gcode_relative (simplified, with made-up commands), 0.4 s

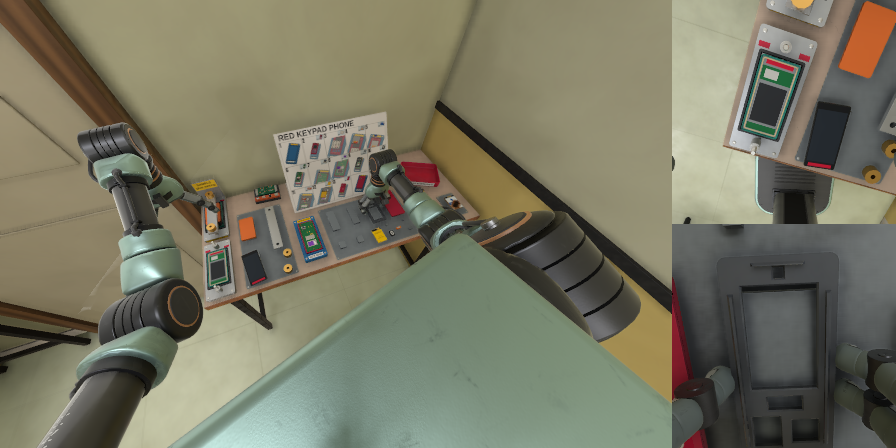R 496 -493 21, 0 0 -100, 25 97 0, 56, tips 0 -37 145, 12 36 146, -12 36 146. L 626 88 244, 0 0 -100, 0 -100 0, 126, tips 0 75 145, 12 -74 147, -12 -74 147. Base. Head -35 55. Camera 114 -43 735, 46 -32 -82, -57 -82 0

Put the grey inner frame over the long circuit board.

T1 G91 G1 X5.4 Y46.5 Z22.6 A0.0 B0.0 C0.0 S41.4
